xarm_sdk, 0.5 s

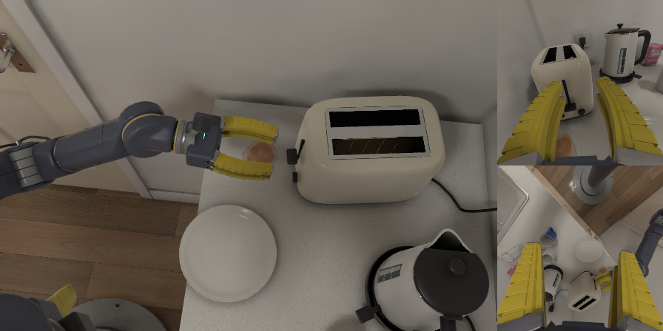R 339 -137 430, 0 0 -100, 0 100 0, 110. L 716 31 169, 73 -68 -12, -68 -73 0, 54. Camera 492 -231 988, 20 30 -93, 83 -56 -1
right.set_servo_cartesian([338.7, -136.7, 430.2, 179.9, -0.1, 179.9])
right.set_gripper_position(849)
left.set_servo_cartesian([715.9, 30.6, 168.9, -179.1, -82.9, -43.9])
left.set_gripper_position(414)

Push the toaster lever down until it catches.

right.set_servo_cartesian([338.7, -136.9, 430.2, 179.9, 0.0, 179.9])
left.set_servo_cartesian([694.1, 16.6, 192.3, -179.2, -82.9, -48.4])
left.set_gripper_position(849)
